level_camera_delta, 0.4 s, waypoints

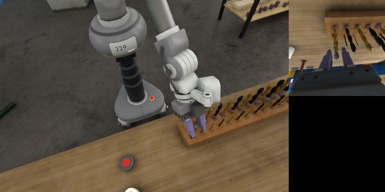R 108 484 190, 23 86 -45, 89 0 46, 33. Camera 603, -10 82 56, 99 12 0

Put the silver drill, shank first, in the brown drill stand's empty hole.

R482426535502500501553
